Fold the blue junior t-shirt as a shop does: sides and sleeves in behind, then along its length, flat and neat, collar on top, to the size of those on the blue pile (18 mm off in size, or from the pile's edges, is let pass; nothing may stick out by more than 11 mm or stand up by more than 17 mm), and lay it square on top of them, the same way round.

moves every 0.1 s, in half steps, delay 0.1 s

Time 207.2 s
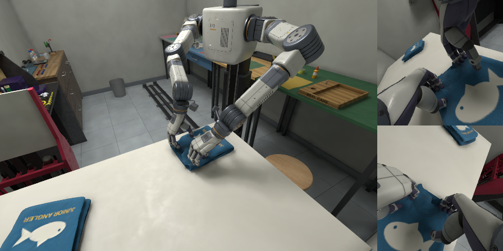C535 R486633401538592508421537451057t515511624i521583625m504583625r488583622l472586609e477563491 L501636379491599505595507530023t515472625i521434626m504434625r487434621l473432609e587539405

R490504506 Lm501500500
R488502507i500500501
R488502507r500501500
R489502509m500501501 Lm500499500
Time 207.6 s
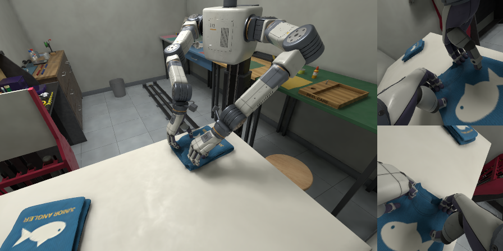C535 R485633402538592508421537450057t515511624i521583625m504582625r488583622l472586609e475564492 L501636379491599505595507530022t515472624i521434626m504435625r487434621l473432609e587539405

R489502509
R489502509
R490504506502500499500
R491504505m500502500
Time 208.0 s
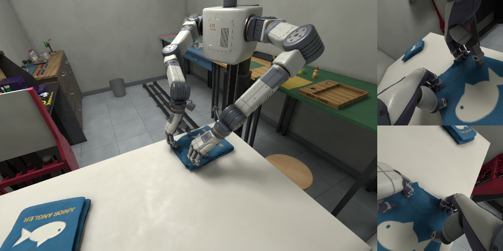C535 R483633403538592508421537451057t515511624i521583626m504582625r488584621l472586609e471564493 L501636379491599505595507530023t515472624i521434626m504434625r487434621l473432609e587539405

R495502503 Lt501501500
R497502502 Lm499500500
Ri500501499 Li500499499
Rm499502500
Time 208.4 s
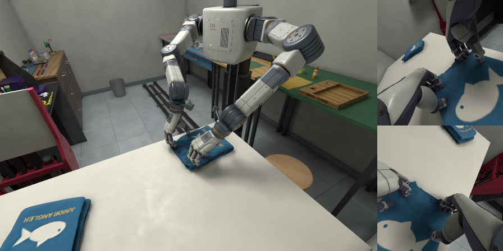C535 R482633404538592508421537450057t515511624i521583626m505582625r488584622l472586609e470564494 L501636379491599505595507530023t515472624i521434626m504434625r487434621l473432609e587539405

hold
Rm499503501 Li500498500r500501500l500501500
Lt501494499i500501500m500501500r500504500l500504500
Ri499500500 Lt501487496i500505499m501503499
Lt502480494i500509498m501505499
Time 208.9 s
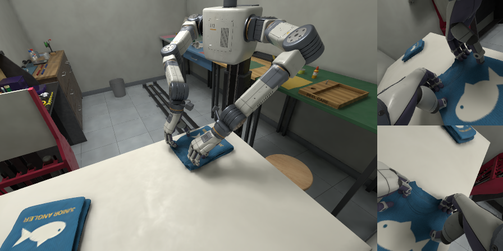C535 R482633404538592508421537451057t515511624i521583625m504583625r488584622l472586609e470564494 L501636379491599505595507530023t515472624i521433625m504434625r487435621l473433609e587539405

Lt501484495r500502500
Lt500493498i500504499l500501500
Ri500501501m499503500 Lt499501501i500501500r500502500l500502500
L502502499t499503502r500502500l500503500
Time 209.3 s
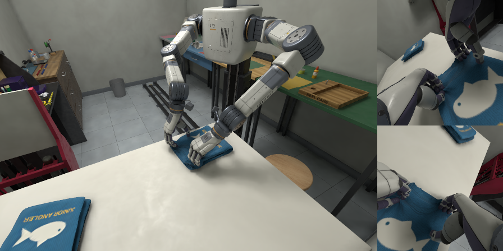C535 R482634404538592509421537451057t515511624i520583625m504582625r488584622l472586609e470564494 L501637379491599506595507530002t517456620i521440623m504438624r487439621l473436609e587539405

R498496501 L503492498t499505502i500500501m500501500r500502500
R498490501m499503500 L503480496502500499500t499506502i500498501r500502500
R498480501i501500500 L505466493t499506502m500500501l500501500
R500474500 L506454490t499505502
